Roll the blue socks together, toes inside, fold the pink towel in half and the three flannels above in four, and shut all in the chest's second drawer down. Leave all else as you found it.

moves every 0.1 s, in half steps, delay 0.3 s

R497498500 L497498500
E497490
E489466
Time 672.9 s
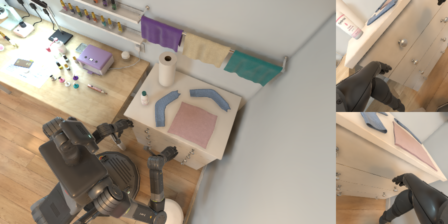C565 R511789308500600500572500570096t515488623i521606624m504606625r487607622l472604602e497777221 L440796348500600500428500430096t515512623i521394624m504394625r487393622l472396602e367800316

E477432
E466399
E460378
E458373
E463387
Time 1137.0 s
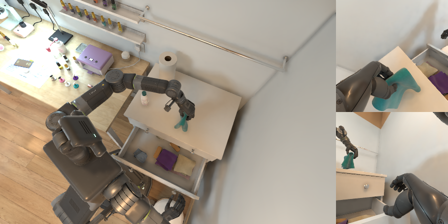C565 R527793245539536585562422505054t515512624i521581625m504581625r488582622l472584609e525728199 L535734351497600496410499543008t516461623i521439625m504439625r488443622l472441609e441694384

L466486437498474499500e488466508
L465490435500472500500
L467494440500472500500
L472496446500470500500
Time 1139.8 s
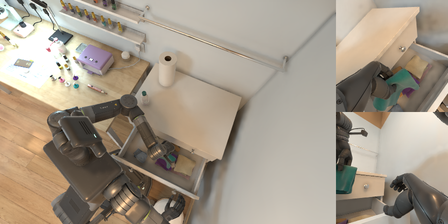C565 R527793245539536585562422505054t515512624i521581625m504581625r488582622l472584609e525728199 L512772303490597478434477428008t514462623i521439625m504439625r488443622l472442609e454719361

L496572492495490503500e480558471
L496572492495490503500e478556470
L497570495495490503500e475554467
L497564495495490503500e478546470
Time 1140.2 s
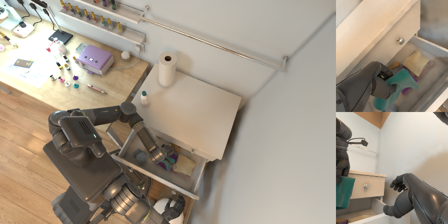C565 R527793245539536585562422505054t515512624i521581625m504581625r488582622l472584609e525728199 L511786301489596474441473424008t514462623i521439625m504439625r488443622l472442609e451731356

L497554497496492502500
L498540499497494500500
L498528499497496500500
L499514502
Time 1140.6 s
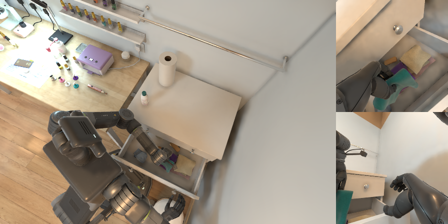C565 R527793245539536585562422505054t515512624i521581625m504581625r488582622l472584609e525728199 L511799299488595470447469421008t513462623i521440625m504439625r488443622l472442609e446742350

L499504502
hold
hold
hold
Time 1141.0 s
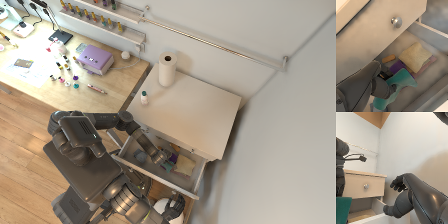C565 R527793245539536585562422505054t515512624i521581625m504581625r488582622l472584609e525728199 L510805299488594469449467421008t513462623i521440625m504439625r488443622l472442609e444745348

hold
hold
L502500501
hold
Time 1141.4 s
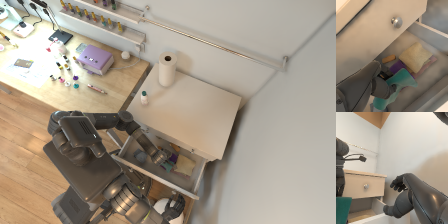C565 R527793245539536585562422505054t515512624i521581625m504581625r488582622l472584609e525728199 L511805299488594469449467421008t513462623i521440625m504439625r488443622l472442609e444745348

hold
hold
hold
hold
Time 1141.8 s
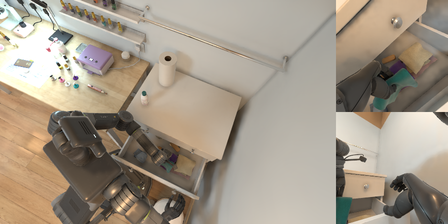C565 R527793245539536585562422505054t515512624i521581625m504581625r488582622l472584609e525728199 L511805299488594469449467421008t513462623i521440625m504439625r488443622l472442609e445745348

hold
L499498502
hold
hold
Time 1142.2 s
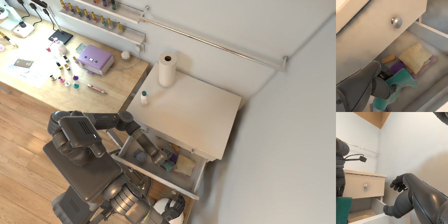C565 R527793245539536585562422505054t515512624i521581625m504581625r488582622l472584609e525728199 L511805299488594469449467421008t513462623i521440625m504439625r488443622l472442609e445745348

L499498502
hold
hold
hold
hold
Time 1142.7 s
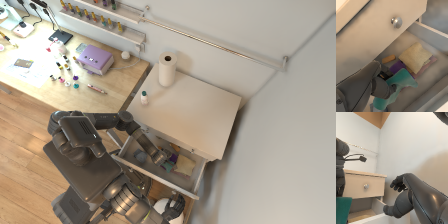C565 R527793245539536585562422505054t515512624i521581625m504581625r488582622l472584609e525728199 L511805299488594469449467421008t513462623i521440625m504439625r488443622l472442609e445745348

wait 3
L499502502
L500508503e496510489
L499514504e491516485
L501518506e490518484
L501524508500498500500
L502528510
L504528511501500498500
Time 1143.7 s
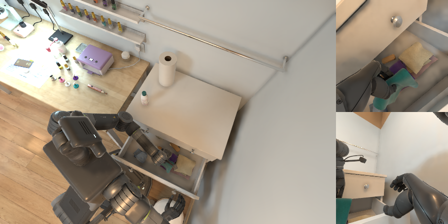C565 R527793245539536585562422505054t515512624i521581625m504581625r488582622l472584609e525728199 L511806299488594469449467421008t513462623i521440625m504439625r488443622l472442609e443746347

L506526512503500497500
L506526515505500497500
L506524518507500495500e493512489
L506522521508502493500e487518487
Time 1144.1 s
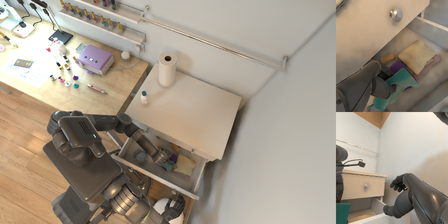C565 R527793245539536585562422505054t515512624i521581625m504581625r488582622l472584609e525728199 L511812301489594469449468420008t513462623i521440625m504439625r488443622l472442609e442748345

L507524523509500492500
L508520522509500492500
L506518521509500492500
L508516519509502492500
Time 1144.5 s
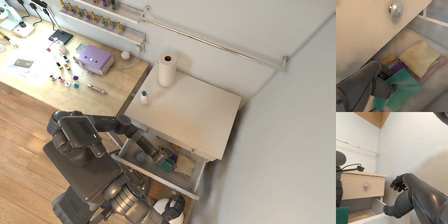C565 R527793245539536585562422505054t515512624i521581625m504581625r488582622l472584609e525728199 L513817304491596473448472419008t513462623i521440625m504439625r488443622l472442609e440751344

L508516519509502492500e492510494
L506514518509500492500e490512490
L506512518510500490500e489514488
L505510517510500490500m501505498
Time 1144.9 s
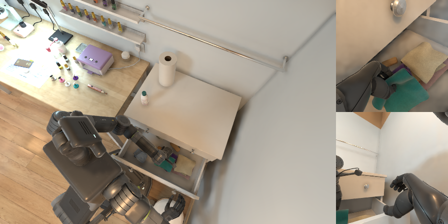C565 R527793245539536585562422505054t515512624i521581625m504581625r488582622l472584609e525728199 L515821308496598479446480418008t513461623i521439625m504439625r488443622l472442609e439752343

L505512517510502490500
L504508514509502492500
L504506514508500493500m500505498e493508489
L502504510e490510487
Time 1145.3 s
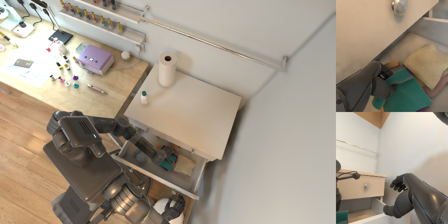C565 R527793245539536585562422505054t515512624i521581625m504581625r488582622l472584609e525728199 L516824312502599485444489418008t514461623i521439625m504439625r488443622l472442609e437754342

L501504506503500497500e492510488
Le495504493
L500498503
hold
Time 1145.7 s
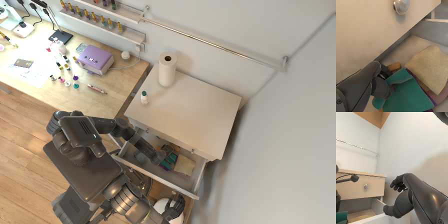C565 R527793245539536585562422505054t515512624i521581625m504581625r488582622l472584609e525728199 L517825314506599490444495417007t514461623i521439625m504439625r488443622l472442609e436756341

hold
hold
L500500503504502495500t503490497i499508498m500504498l500499500
L499500504506504492500t502498499i500504499m500502499r500497500l500496500
L501500506508504491500t501510501i500495500m500495500r500492500l500492500
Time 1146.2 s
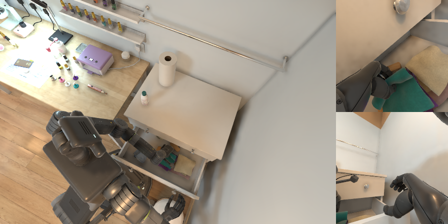C565 R527793245539536585562422505054t515512624i521581625m504581625r488582622l472584609e525728199 L518826315506599491443496418007t514461623i521439625m504439625r488443622l472442609e435756340

L502498507506502492500t501508502i500498500m500498500r500494500
L502498507509500492500t501513502i500493500m500493500r500491500l500491500
L501498506512500492500t501507501i500497500m500498500r500496500l500496500e494508488
L501498506512500492500t500508500i500493500m500493500r500493500l500492500
